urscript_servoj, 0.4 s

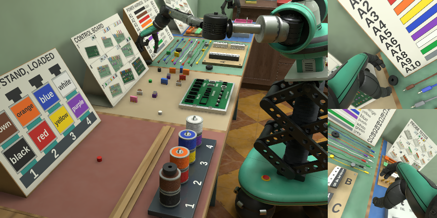R joints 109 84 -76 125 -103 77 -138, 493 -304 972, 0 0 -100, 100 0 0, 61, tips 15 9 124, 23 85 125, 6 84 125, -10 40 66, -21 39 60. L joints 108 36 -95 70 65 -64 52, 727 224 877, 0 1 -100, -98 -21 0, 55, tips 15 -12 125, 24 -82 126, 6 -82 125, -10 -40 66, -21 -39 59. Torso joints 156. Base. Camera -153 1657 1436, 43 -77 -47, -88 -48 0
servoj([1.9091, 1.4689, -1.3328, 2.1778, -1.7944, 1.3525, -2.4112]) # right
rq_move(94) # right
set_thumb([0.015, 0.009, 0.124]) # right
set_index([0.023, 0.085, 0.125]) # right
set_middle([0.006, 0.084, 0.125]) # right
set_ring([-0.010, 0.040, 0.066]) # right
set_little([-0.021, 0.039, 0.060]) # right
servoj([1.8798, 0.6333, -1.6521, 1.2191, 1.1300, -1.1223, 0.9110]) # left
rq_move(109) # left
set_thumb([0.015, -0.012, 0.125]) # left
set_index([0.024, -0.082, 0.126]) # left
set_middle([0.006, -0.082, 0.125]) # left
set_ring([-0.010, -0.040, 0.066]) # left
set_little([-0.021, -0.039, 0.059]) # left
set_torso([0.156])
set_base([0.000, 0.000, 0.0000])

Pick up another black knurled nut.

servoj([1.8989, 1.4218, -1.3381, 2.1628, -1.8191, 1.3550, -2.3798]) # right
rq_move(111) # right
set_thumb([0.016, 0.014, 0.124]) # right
set_index([0.023, 0.083, 0.125]) # right
set_middle([0.006, 0.082, 0.125]) # right
set_little([-0.021, 0.039, 0.059]) # right
servoj([1.8611, 0.6298, -1.6552, 1.2118, 1.1163, -1.1050, 0.9179]) # left
rq_move(132) # left
set_thumb([0.015, -0.017, 0.125]) # left
set_index([0.024, -0.077, 0.126]) # left
set_middle([0.006, -0.077, 0.125]) # left
set_base([0.000, 0.000, -0.0001])
